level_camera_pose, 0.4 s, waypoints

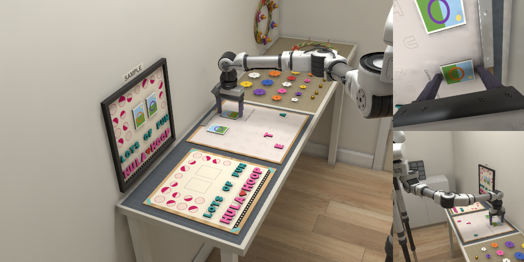R 71 912 1545, 0 100 1, -88 0 47, 84. Base. Camera 929, -4 54 84, 100 7 0
R518728636500600501412500547084 B500500500

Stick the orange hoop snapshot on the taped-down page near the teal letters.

R518729636500600501412500547058
